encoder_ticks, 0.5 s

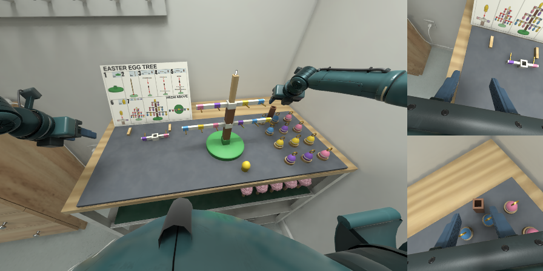R joints 107 55 -123 75 76 -45 49, 645 -457 992, 59 -19 -78, -32 -95 -1, 54. L joints 99 79 -96 122 67 -66 48, 480 338 1029, 57 0 -82, 0 -100 0, 56. Torso joints 409. Base. Camera 110 -12 1341, 71 -10 -70, -14 -99 0
3267,2673,647,2899,2914,1537,2610,54,3171,2946,951,3438,2815,1296,2597,56,409,0,0,2048

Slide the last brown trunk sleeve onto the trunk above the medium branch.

3231,2675,651,2871,2926,1592,2549,54,3171,2946,951,3438,2815,1296,2598,56,409,0,0,2048
